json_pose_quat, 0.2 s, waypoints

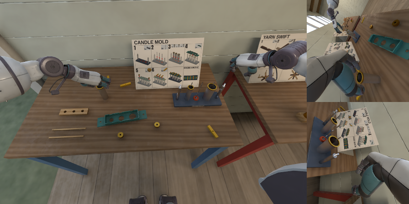R 648 -517 177, 34 -33 -88, 70 71 0, 45, tips 21 25 153, 30 90 155, 6 91 154. L 635 275 122, 46 0 -89, 1 100 0, 56, tips 21 -20 153, 34 -96 154, 9 -97 155. Base. Head -3 55. Camera 103 -4 695, 57 -3 -82, -5 -100 0
{"right": {"position": [0.648, -0.517, 0.177], "rotation": [0.225, 0.369, 0.897, -0.092], "gripper": 0.045, "thumb": [0.021, 0.025, 0.153], "index": [0.030, 0.090, 0.155], "middle": [0.006, 0.091, 0.154]}, "left": {"position": [0.635, 0.275, 0.122], "rotation": [0.236, 0.003, 0.972, -0.001], "gripper": 0.056, "thumb": [0.021, -0.020, 0.153], "index": [0.034, -0.096, 0.154], "middle": [0.009, -0.097, 0.155]}, "base": [0.000, 0.000, 0.000], "head": [-0.053, 0.961]}

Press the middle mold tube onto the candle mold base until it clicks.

{"right": {"position": [0.648, -0.517, 0.175], "rotation": [0.224, 0.369, 0.897, -0.092], "thumb": [0.022, 0.025, 0.153], "middle": [0.006, 0.091, 0.155]}, "left": {"position": [0.634, 0.275, 0.102], "rotation": [0.235, 0.003, 0.972, -0.001], "gripper": 0.046, "thumb": [0.022, -0.031, 0.152], "index": [0.033, -0.091, 0.154], "middle": [0.009, -0.092, 0.154]}, "head": [-0.053, 0.960]}
